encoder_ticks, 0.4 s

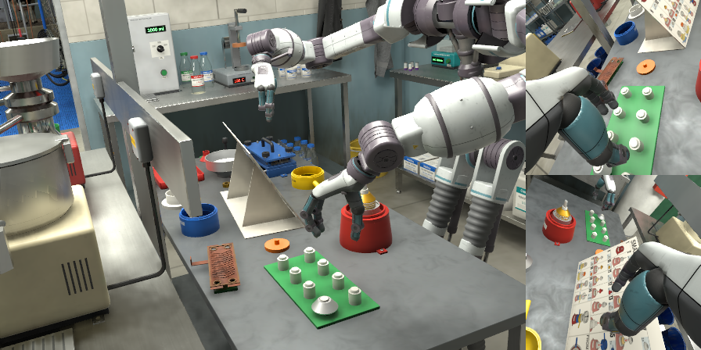R joints 50 66 -34 118 88 -69 -20, 571 -279 303, 0 0 -100, 50 86 0, 26, tips 22 26 153, 22 90 155, 9 54 92. L joints 88 64 -94 91 106 -40 -37, 699 354 158, 0 -1 -100, -61 79 -1, 69, tips 22 -13 153, 34 -102 155, 9 -103 154. Torso joints 543. Base. Camera 1265 1349 716, -35 -88 -34, -91 40 -9
2621,2797,1666,3388,3050,1257,1816,26,22,26,153,22,90,155,9,54,92,3050,2781,978,3086,3256,1589,1625,69,22,-13,153,34,-102,155,9,-103,154,543,0,0,2048

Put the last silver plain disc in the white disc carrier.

2620,2797,1666,3388,3051,1258,1815,27,22,25,153,22,90,155,9,54,93,3019,2718,1007,2900,3339,1572,1514,69,22,-13,153,34,-103,155,9,-102,154,543,0,0,2048
